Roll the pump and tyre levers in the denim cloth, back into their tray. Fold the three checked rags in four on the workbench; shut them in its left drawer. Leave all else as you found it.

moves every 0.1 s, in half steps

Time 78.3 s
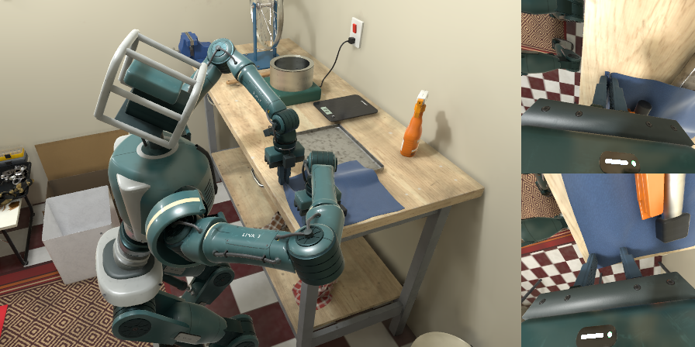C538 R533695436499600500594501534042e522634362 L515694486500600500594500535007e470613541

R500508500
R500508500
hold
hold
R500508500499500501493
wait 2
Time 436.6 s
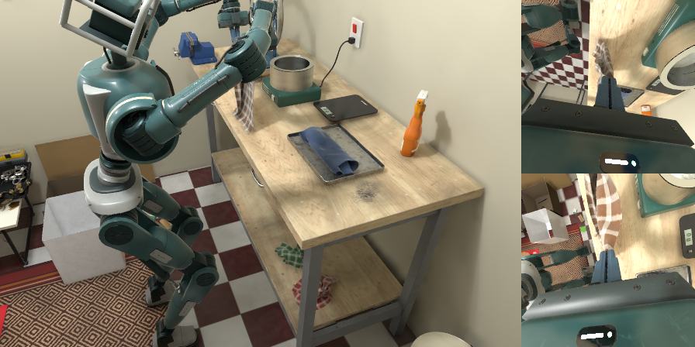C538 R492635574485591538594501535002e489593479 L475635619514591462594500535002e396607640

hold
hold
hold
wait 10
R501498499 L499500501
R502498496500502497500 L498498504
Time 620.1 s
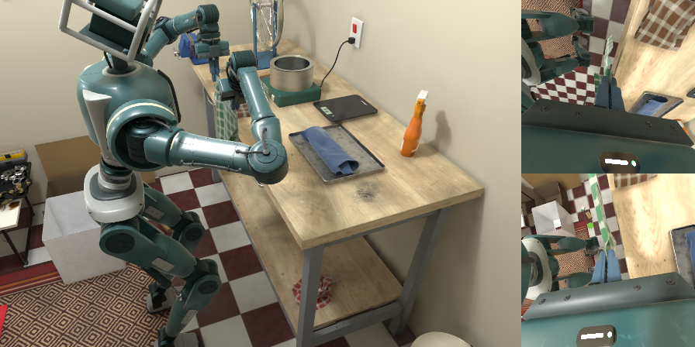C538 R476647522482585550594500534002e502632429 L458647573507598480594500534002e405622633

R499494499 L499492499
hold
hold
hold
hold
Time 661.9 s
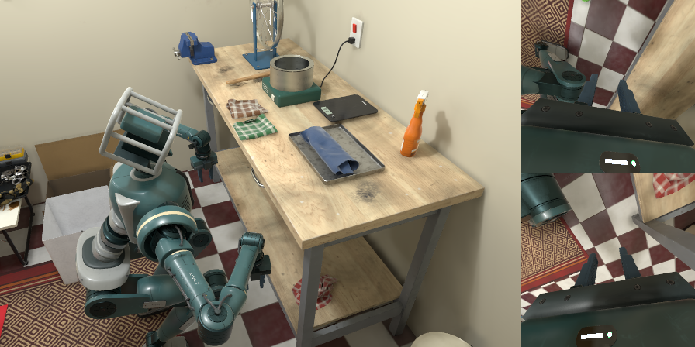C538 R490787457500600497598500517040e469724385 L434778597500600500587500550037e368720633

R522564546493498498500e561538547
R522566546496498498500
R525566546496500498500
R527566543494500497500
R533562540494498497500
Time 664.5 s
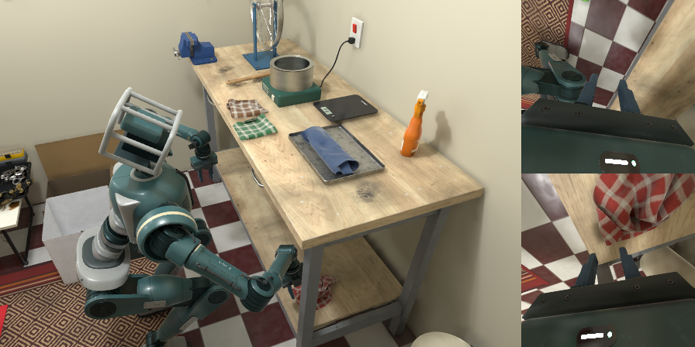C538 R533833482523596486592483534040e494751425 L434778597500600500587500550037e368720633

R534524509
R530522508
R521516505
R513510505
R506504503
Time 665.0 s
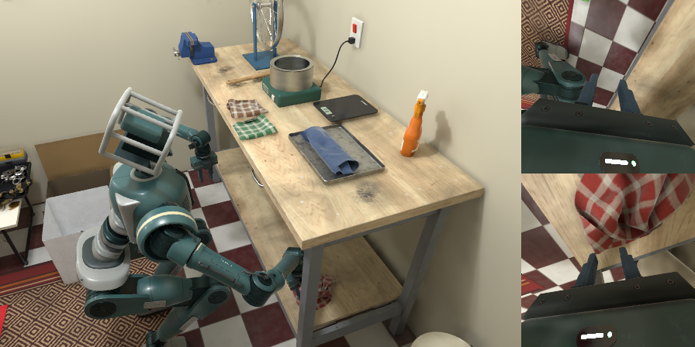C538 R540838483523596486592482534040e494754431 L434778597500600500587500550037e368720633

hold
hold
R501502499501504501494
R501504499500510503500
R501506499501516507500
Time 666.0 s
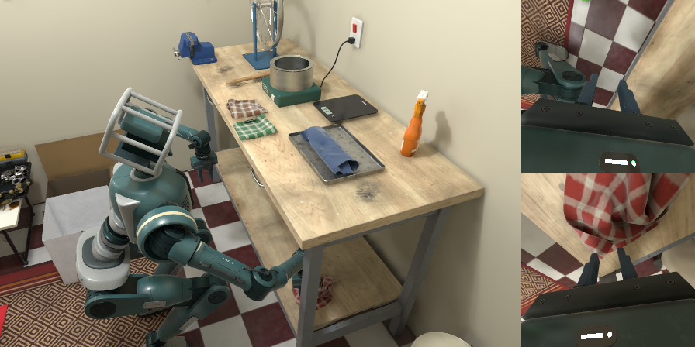C538 R541842483508599485600493506034e495756438 L434778597500600500587500550037e368720633

R504510499503530511500
R503510500504530510500
R503512500504530510500
R501512499503528511500
R500514500501520507500
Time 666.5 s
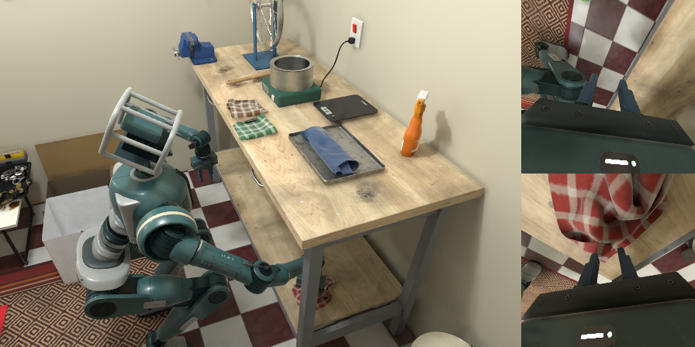C538 R542845483493599487597504477034e495758445 L434778597500600500587500550037e368720633

R501514501500508503500
R503516500501502501500
R501516499
R500516497
R500516500
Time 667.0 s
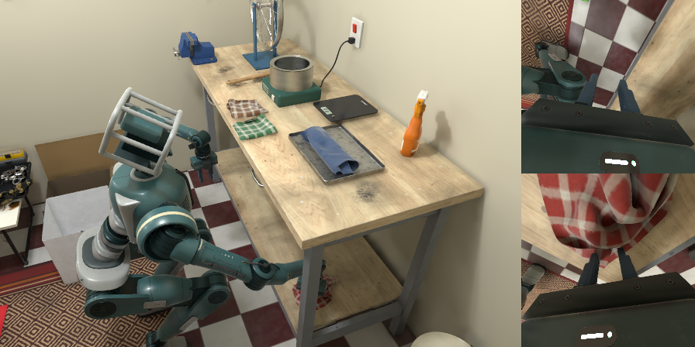C538 R543849483491599488596505473034e494760450 L434778597500600500587500550037e368720633

R499512501
R500506500
hold
R500500500
hold
hold
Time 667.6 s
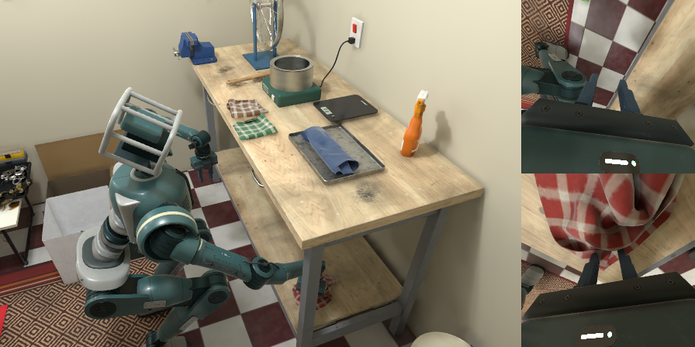C538 R543851483491599488596505473034e493760451 L434778597500600500587500550037e368720633

R500504500
R499506499
hold
hold
hold
R501500501500500500495
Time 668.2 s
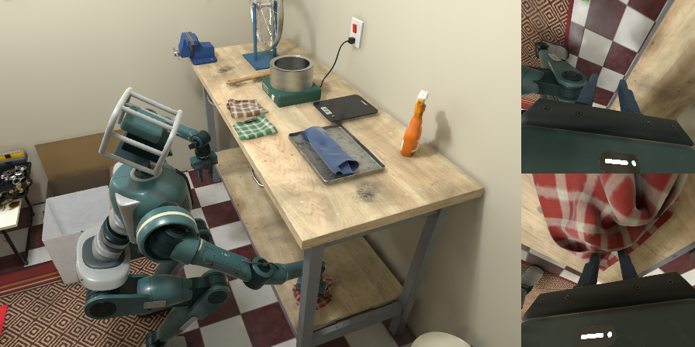C538 R542851483491599488596505473034e493761451 L434778597500600500587500550037e368720633

hold
hold
R500500500500500500495
hold
R500500500500500500495
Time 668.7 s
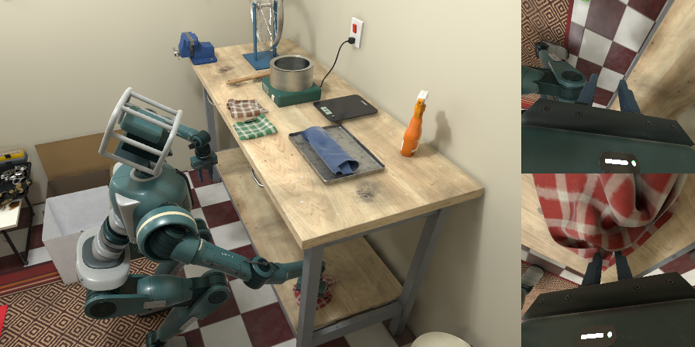C538 R542851483491599488596505473024e493761452 L434778597500600500587500550037e368720633

hold
R500500500500500500495
hold
R500500500500500500496
hold
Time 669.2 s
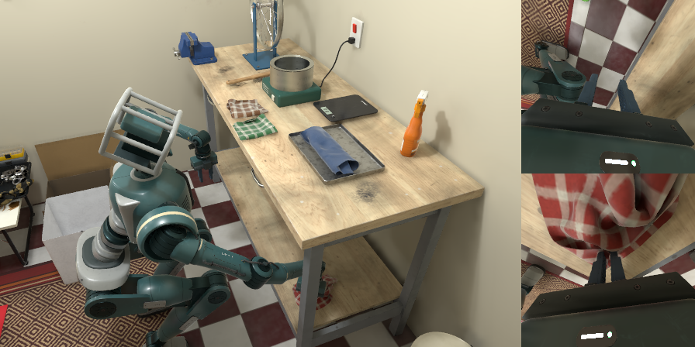C538 R542851483491599488596505473010e493761452 L434778597500600500587500550037e368720633

R500500500500500500497
hold
R500500500500500500497
hold
hold
hold
hold
R500500500500500500505
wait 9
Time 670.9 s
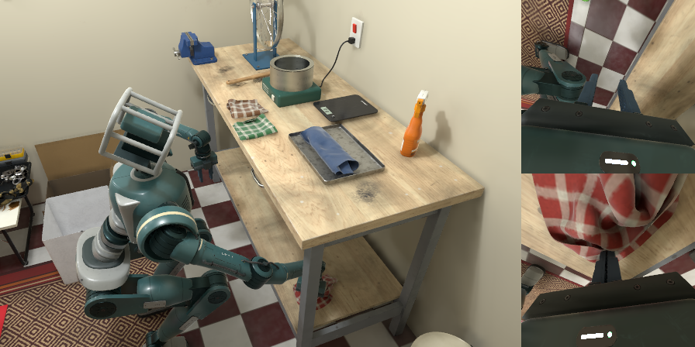C538 R542851483491599488596505473002e493761452 L434778597500600500587500550037e368720633

R499496499499500499500
R497490500497498497500
R497478503497494497500
R494468503497492497500
R490462504497490494500
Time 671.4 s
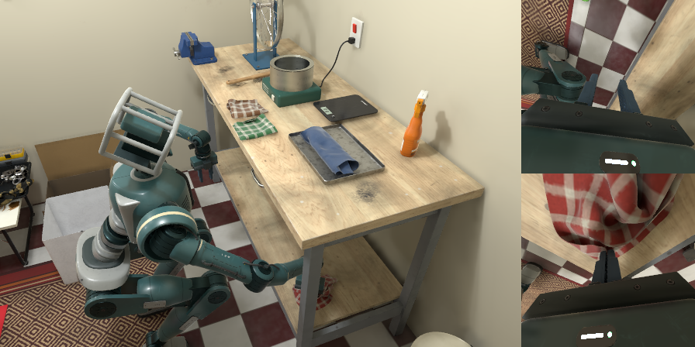C538 R542848483494599486597503476002e494759447 L434778597500600500587500550037e368720633

R487460504496488493500
R487460504494488494500
R484460504496488496500
R477456502499486496500
R470450504503482497500
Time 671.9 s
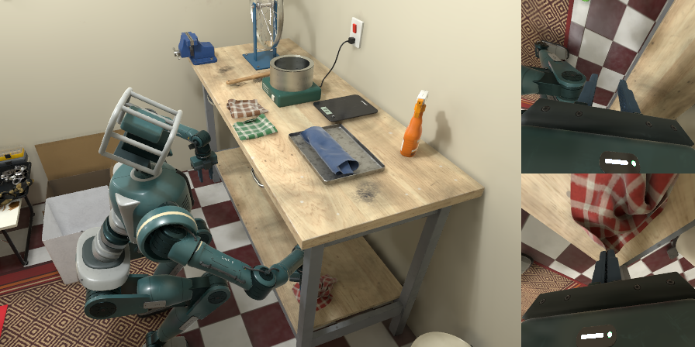C538 R538837484502598483599496488002e496754436 L434778597500600500587500550037e368720633

R466448505503478497500
R462450503503478497500
R460452505503480497500
R460450505503482497500
R457452505503480500500
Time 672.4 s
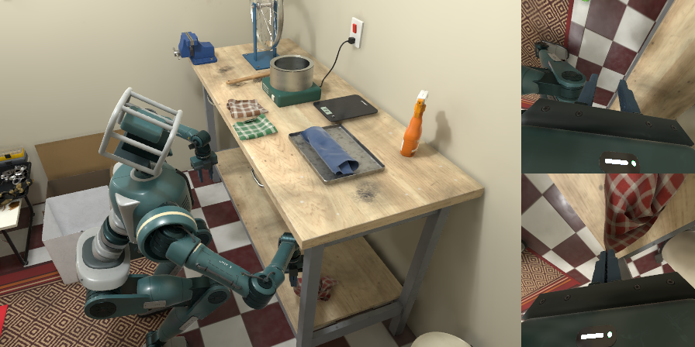C538 R527822486509599487599492507002e495748425 L434778597500600500587500550037e368720633

R457456505503482500500
R455456508501486501500
R450456509501490504500
R447460509503494506500
R446462510503494506500
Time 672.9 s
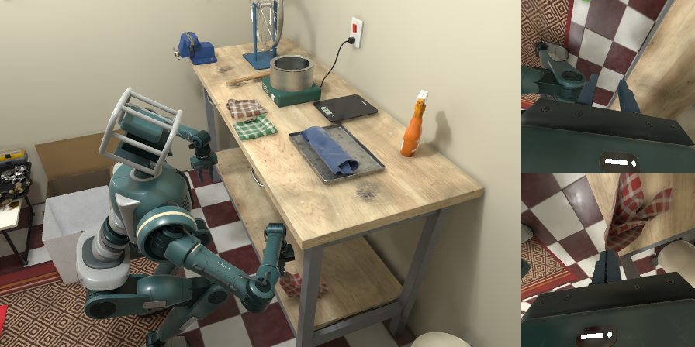C538 R513808488509599491598493521002e494744419 L434778597500600500587500550037e368720633

R449464510503494506500
R447462512503492506500
R446462510503492506500
R447462512503494506500
R447462512501494507500
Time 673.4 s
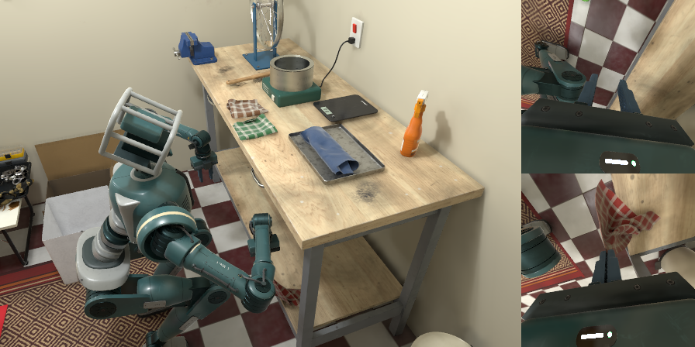C538 R498798490505600494596497527002e495742418 L434778597500600500587500550037e368720633

R449462513501492507500
R452460516503494503500
R453458517503496503500
R453456517503498503500
R456456520503498503500
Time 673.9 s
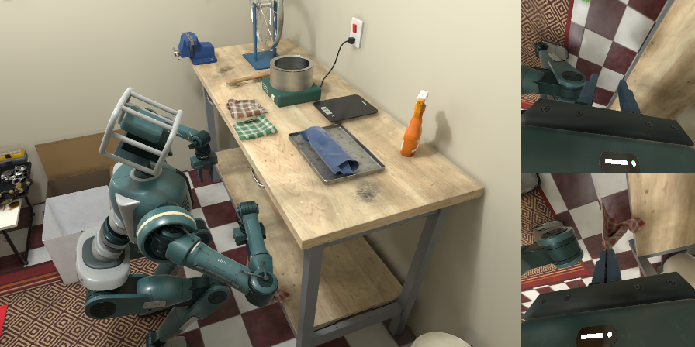C538 R484786495501600497595500531002e497740423 L434778597500600500587500550037e368720633

R456456520503498500500e518478533
R457456522503498500500e522458534
R460458519503496503500e518462533
R463462516503496503500e515464527
R474472514e512468521
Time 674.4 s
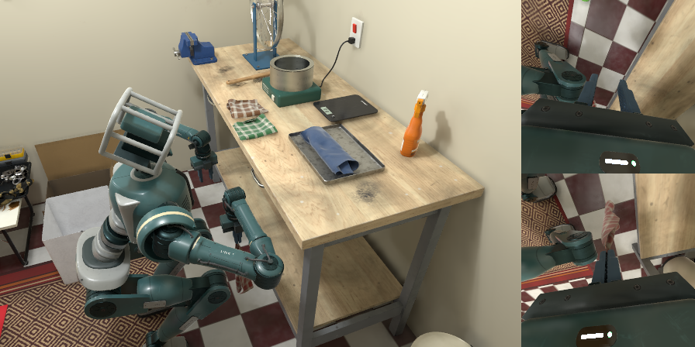C538 R473775500500600499594500534002e502731432 L434778597500600500587500550037e368720633

R486484508e507476516
R493494504e504488504
hold
R500500500
hold
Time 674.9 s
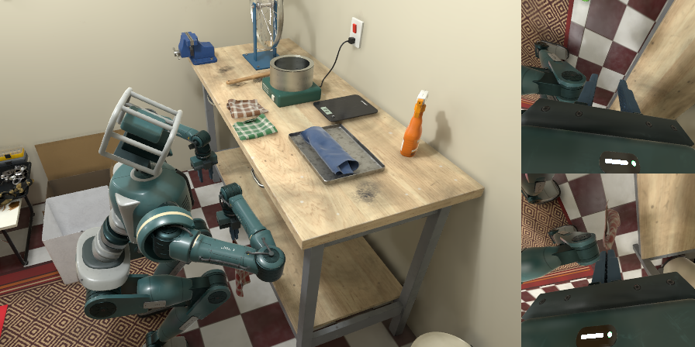C538 R471772501500600500594500534002e503728434 L434778597500600500587500550037e368720633

hold
hold
hold
hold
hold
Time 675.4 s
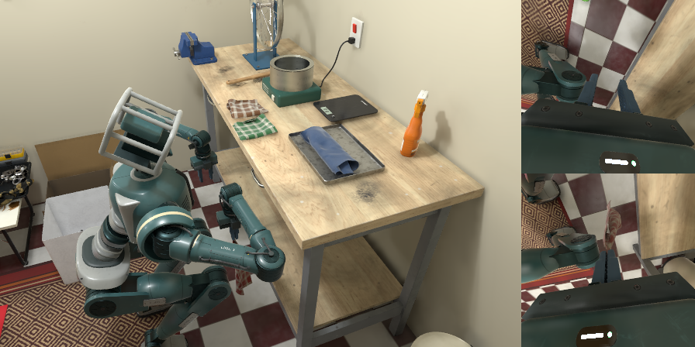C538 R471772501500600500594500534002e503728434 L434778597500600500587500550037e368720633

B500499500
B499496500
B499490500
B498484500
B497478500
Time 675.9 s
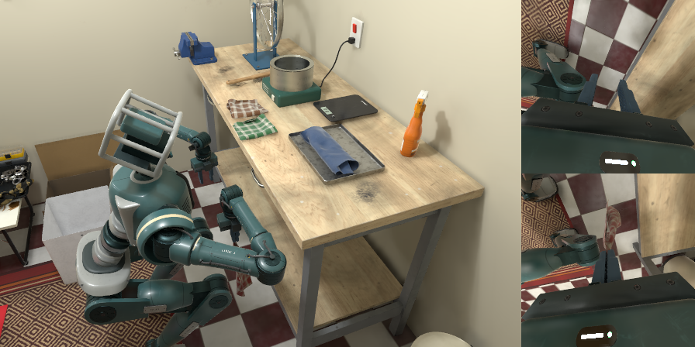C538 R472772497500600500594500534002e504728430 L435778593500600500587500550037e369720629

B496474500
B495470500
B495468499
B495466499
B495466500
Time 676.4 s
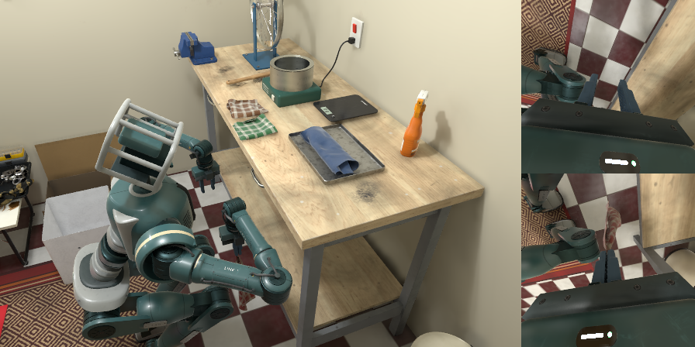C538 R475772480500600500594500534002e507728413 L439778576500600500587500550037e373720612

B495466500
B496468500
B496471500
B497476500
B497480500
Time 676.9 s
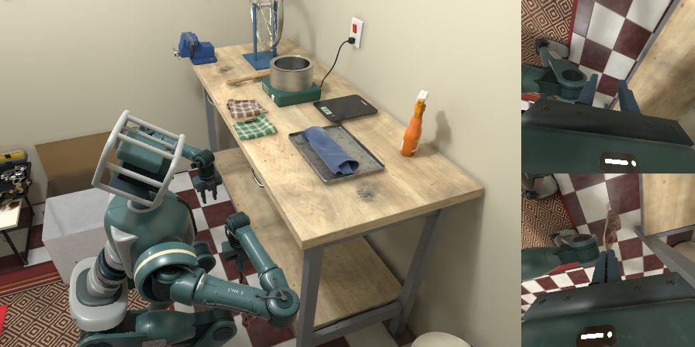C538 R478772465500600500594500534002e511728397 L442778560500600500587500550037e376720596

B498485500
B498491500
hold
hold
hold
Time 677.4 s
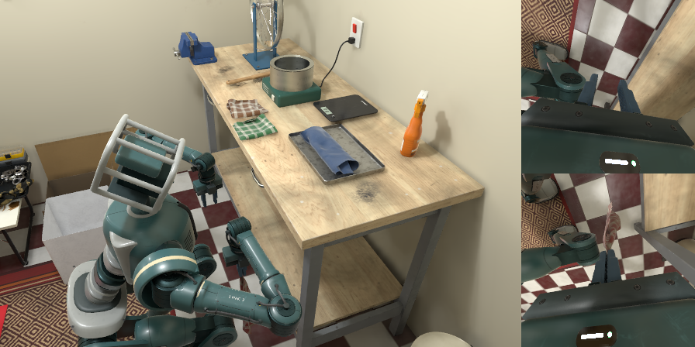C538 R479772459500600500594500534002e512728392 L443778555500600500587500550037e377720592

hold
hold
hold
hold
R500496500 L500496500
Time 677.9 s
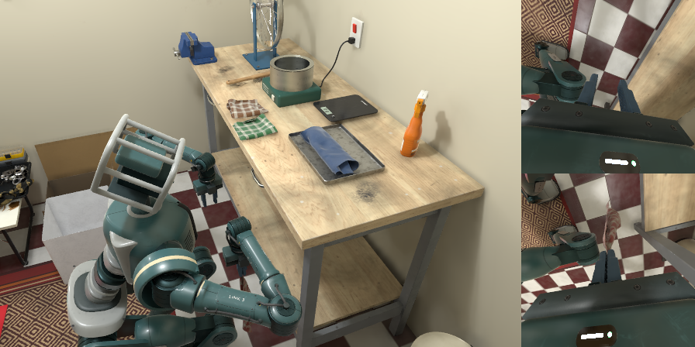C538 R480772459500600500594500534002e512728392 L443778555500600500587500550037e377720592

R500488500e500488500 L500488500e500488500
R500480500e500478500 L500480500e500478500
R500474500e500472500 L500474500e500472500
R500468500e500468500 L500468500e500468500
R500460500e500462500 L500462500e500462500
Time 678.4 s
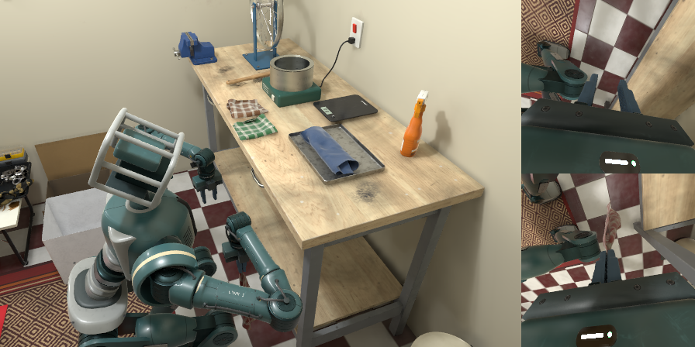C538 R479767459500600500594500534002e512722392 L443773555500600500587500550037e377714592

R500456500e500458500 L500456500e500460500
R500450500e501456501 L500450500e500460500
R500454500e501458501 L500456500e500460500
R500460500e500460500 L500460500e500460500
R500462500e500460500 L500460500e500460500
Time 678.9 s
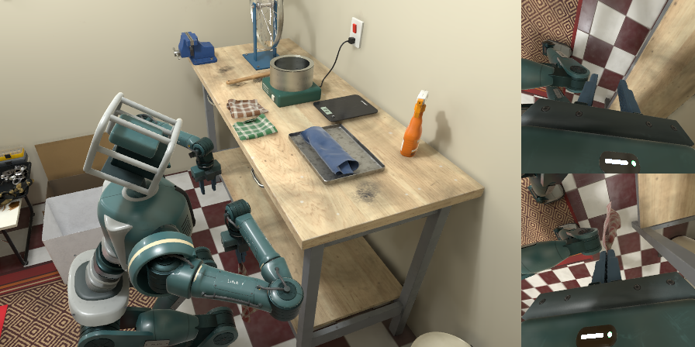C538 R480754459500600500594500534002e512710393 L443759555500600500587500550037e377703592

R500462500e500462500 L500460500e500462500
R500464500e500464500 L500464500e500462500
R500462500e500462500 L500462500e500462500
R500462500e500462500 L500462500e500462500
R500462500e500462500 L500464500e500462500
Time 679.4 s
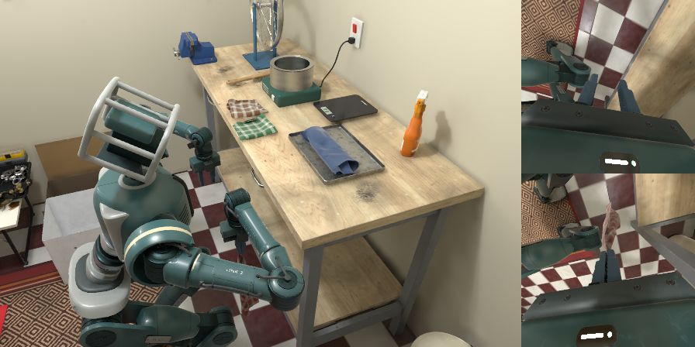C538 R480743459500600500594500534002e512699392 L443748555500600500587500550037e377692591

R500464500e500462500 L500464500e500462500
R500464500e500462500 L500464500e500462500
R500462500e500462500 L500462500e500462500
R500462500e500462500 L500462500e500462500
R500462500e500462500 L500462500e500462500
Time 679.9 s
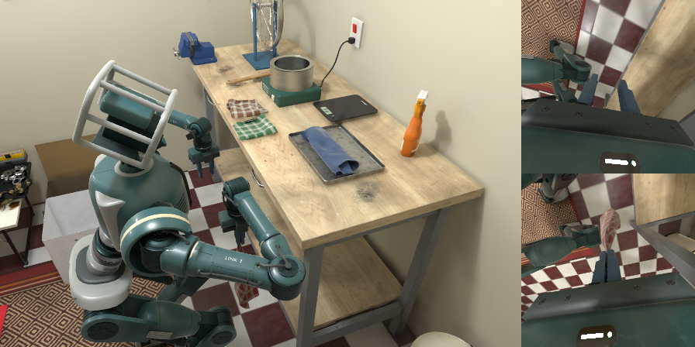C538 R480733459500600500594500534002e512688392 L443739555500600500587500550037e377681591

R500462500e500462500 L500462500e500462500
R500462500e500462500 L500462500e500462500
R500464500e500464500 L500464500e500462500
R500464500e500464500 L500464500e500462500
R500462500e500462500 L500462500e500462500
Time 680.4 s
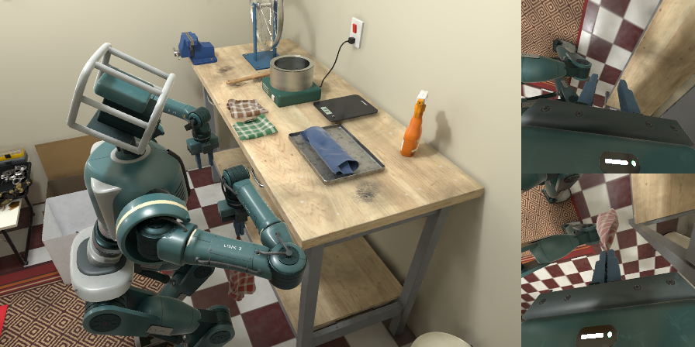C538 R480722459500600500594500534002e512678392 L443727555500600500587500550037e377671591

R500462500e500462500 L500462500e500462500
R500460500e500460500 L500460500e500462500
R500460500e500462500 L500460500e500462500
R500462500e500462500 L500462500e500462500
R500462500e500462500 L500462500e500462500
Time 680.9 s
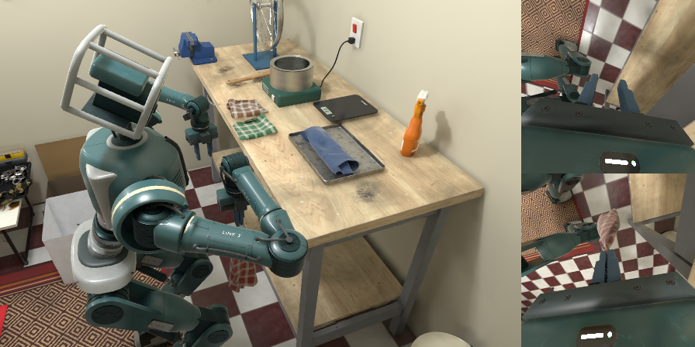C538 R480711459500600500594500534002e512667392 L443716555500600500587500550037e377660591

R500464500e500462500 L500464500e501462501
R500464500e500464500 L500464500e501462501
R500462500e500462500 L500462500e500462500
R500464500e500462500 L500464500e500464500
R500462500e500462500 L500462500e500464500
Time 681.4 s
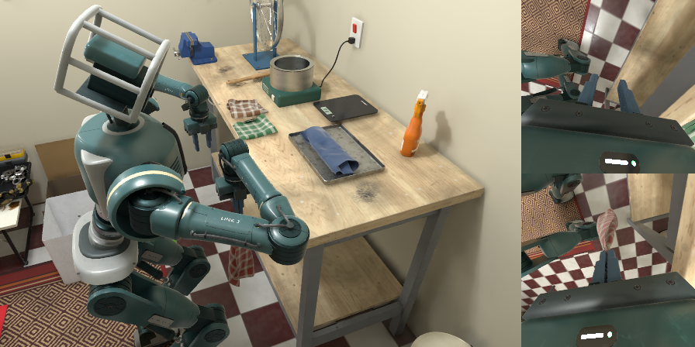C538 R480701459500600500594500534002e512657392 L443706555500600500587500550037e377650591

R500464500e500466500 L500464500e500464500
R500462500e500464500 L500464500e500464500
R500464500e500464500 L500466500e500464500
R500464500e500464500 L500464500e500464500
R500466500e500464500 L500464500e500464500
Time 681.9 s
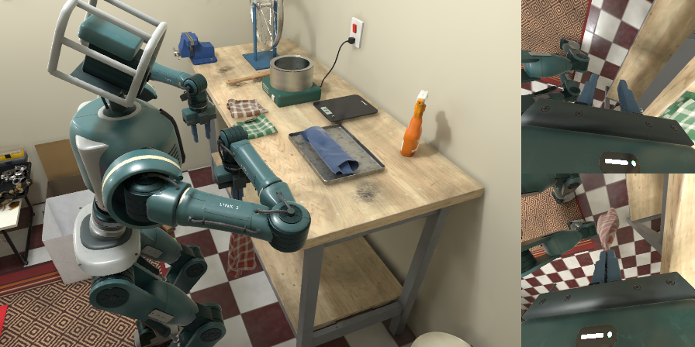C538 R480692459500600500594500534002e512647392 L443697555500600500587500550037e377640591

R500470500e500466500 L500470500e501464501
R500476500e499470499 L500476500e501466501
R500484500e499480499 L501482501e501476501
R500492500 L500492500e500488500
hold
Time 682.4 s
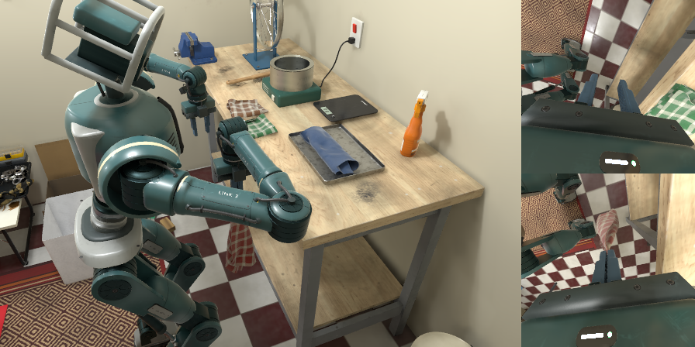C538 R480685459500600500594500534002e512640392 L443690555500600500587500550037e377632592

hold
hold
hold
R500498500
hold
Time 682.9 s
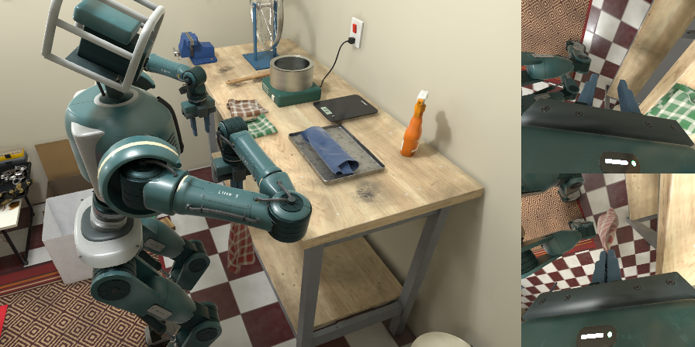C538 R480685459500600500594500534002e512640392 L443690555500600500587500550037e377632592

R500496500 L501498499500500500513
R500492503 L503498497496502498500
R500484506501500501500 L509500495492502497500
R500470508504500502500 L514502492486504494500
R501458513507500502500 L519500485479506490500
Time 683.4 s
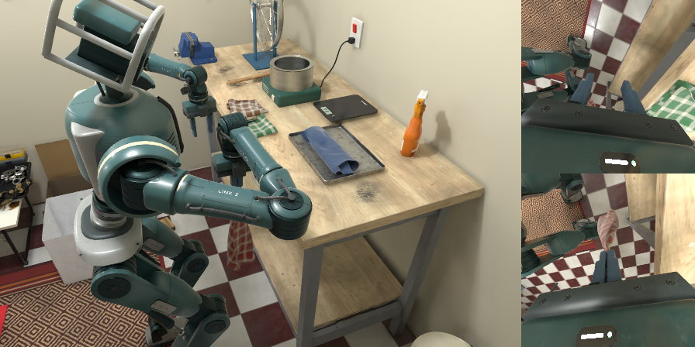C538 R480681460500600501594500534002e512638393 L445690554502600494588501548050e376632591

R501450516507500502500 L522500482475506488500
R501446518506500503500 L526500481473508487500
R501442518507500504500 L527500479472508485500
R501440518508498503500 L524498479472508485500
R501442518508498503500 L522498479473508487500
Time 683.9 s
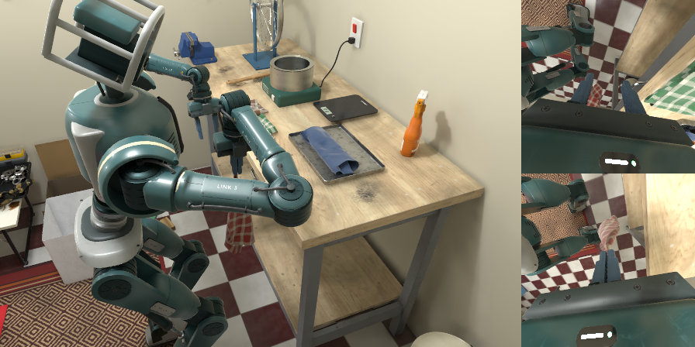C538 R480666465497600508594500534002e513631395 L451690548513594468591501541050e373631590

R501444518506500503500e500454506 L523500478472508488500
R501444518506500503500e497446503 L522500476471508487500
R500442520508500503500e497460506 L519500474472508485500
R501440518508500503500e497468508 L519502468471504487500
R501444516508498503500 L521502461471502489500
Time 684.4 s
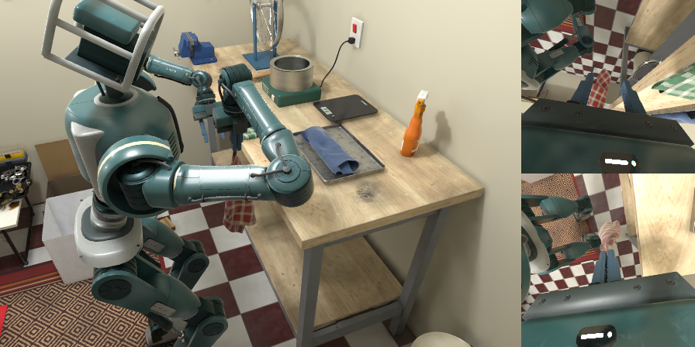C538 R480650470495599515594500534002e512620397 L457690541521580443594500535050e374632591

R501450516506498503500 L519504459471500489500
R500456514506500503500 L516506456471500489500
R500470511 L514506454469500488500
R500482506503500500500 L514506451469500488500
L512506452471498489500
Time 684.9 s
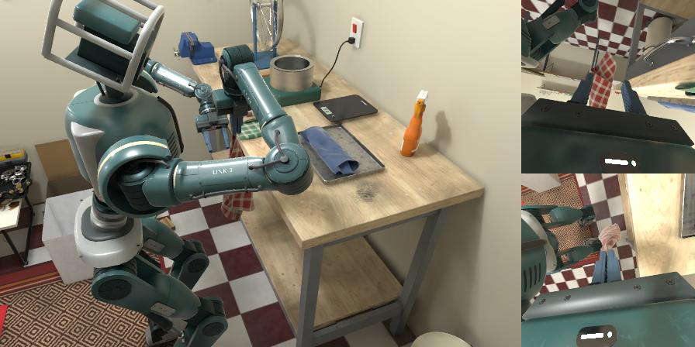C538 R480640474493598519594500535002e512615400 L462692528528558423594500534050e379635592

L512506455472498488500
L512504458473500490500
L509504463478500491500
L506502475483500494500
L503500486490500496500
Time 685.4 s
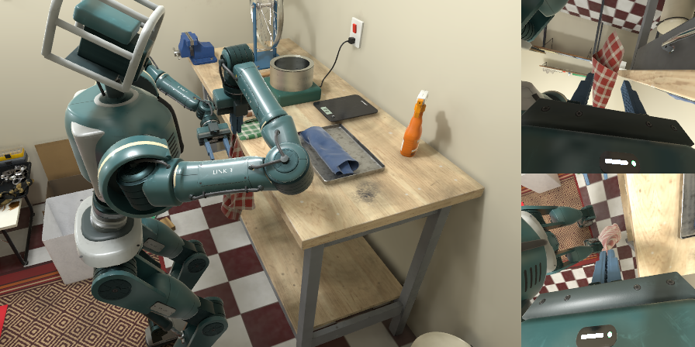C538 R480640474493598519594500535002e512615399 L464693518532536413594500535050e384641592

L502500493
hold
hold
hold
hold
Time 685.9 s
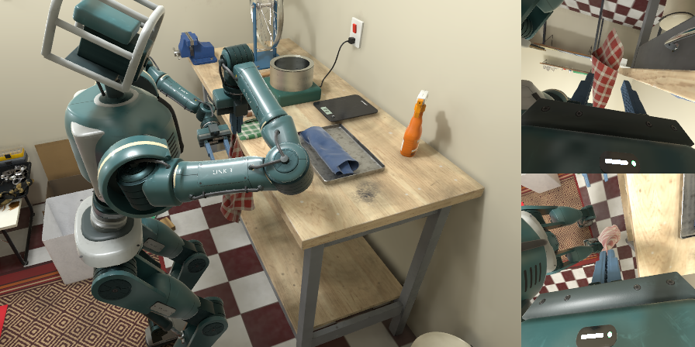C538 R480640474493598519594500535002e512615399 L465693517532534412594500534050e385641592

hold
hold
hold
hold
hold
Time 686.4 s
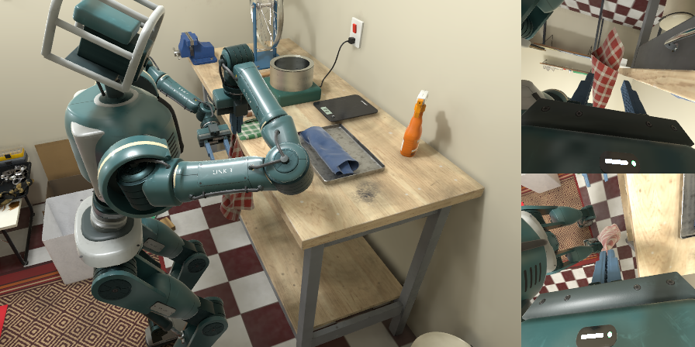C538 R480640474493598519594500535002e512615399 L465693517532535412594500534050e385641592

hold
hold
hold
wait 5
R500500500500496500500 L500500497500500500480
R500498500499492499500 L500498494
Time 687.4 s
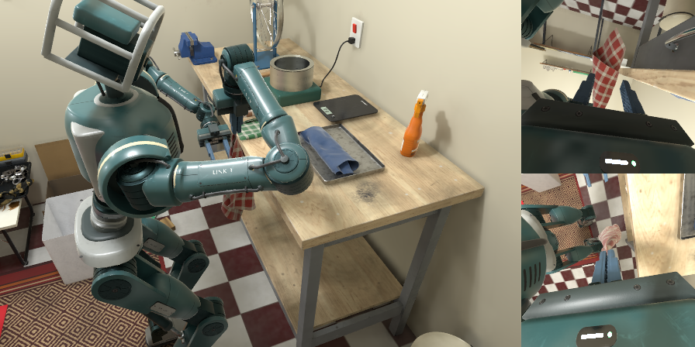C538 R480640474493598519593500536002e512616399 L465693517532535412594500534042e385641592

R500498500500484497500 L499498490497500500500
R500498500500478497500e497490500 L497498486
R500498500499474496500e496482496 L496496482
R500496500500472494500 L498496480
R500496500500470494500 L498496480
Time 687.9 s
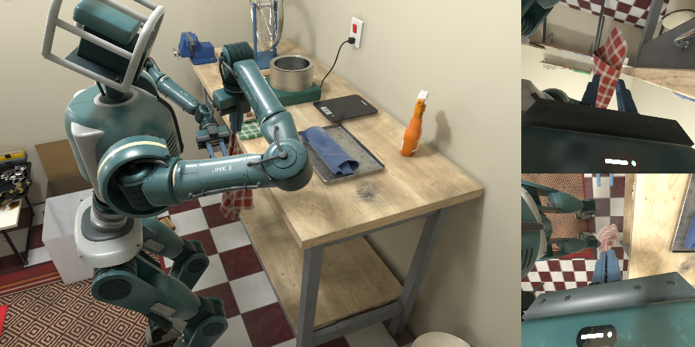C538 R480639474493598517584497554002e511613400 L464692513532533412594500534030e385642592

R500496500499470496500e501500507 L498496480499500499500
R500496500499470496500e496484501 L498496480
R500496500500470494500e494480497 L496496479
R500496500500470494500 L496496479499500501500
R500498500500470494500 L498496480
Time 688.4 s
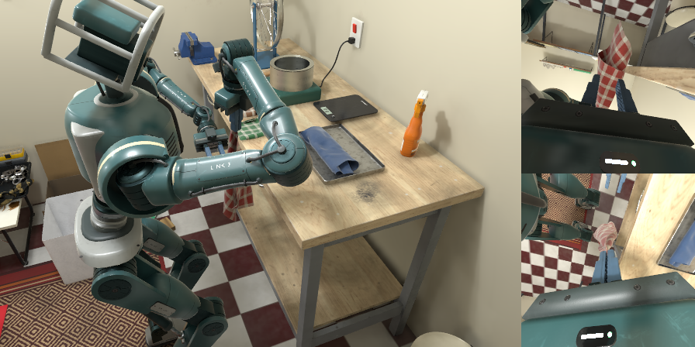C538 R480638473493599515565493576002e511611401 L463691507533532411594500535030e387643592

R500498500500470494500e496488504 L496496482
R500496500499472496500e493476496 L498496480499500499500
R500496500499472496500 L496496479
R501498501500470494500 L498496480
R501498501500470494500 L498496483
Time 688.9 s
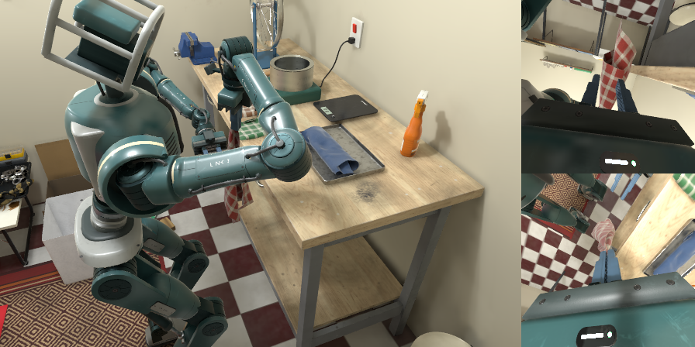C538 R481637474494599512537491592002e510609402 L462690501533532411594500534030e389644592

R500496500500470494500e496488501 L499496484497500500500
R500496500497470494500e492476497 L497498489
R500496500499472496500 L499500493
R500498500499470496500
R501498501500470494500e497490500
